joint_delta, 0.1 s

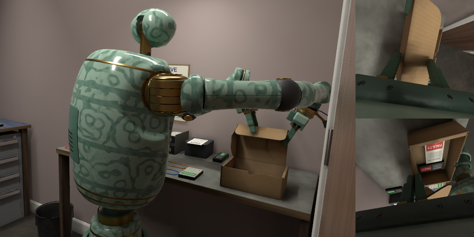R joints 103 24 -93 50 -101 116 -140, 598 -168 176, -26 34 -91, -78 -62 -1, 4. L joints 76 -3 -48 87 104 -129 -116, 510 -92 210, 13 -38 -92, -79 -59 13, 56. Torso joints 275. Base. Camera -212 -918 410, 42 89 -16, 91 -42 5

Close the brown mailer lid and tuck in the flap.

R507514499518496499511532 L498500498502497500500500 B500500500
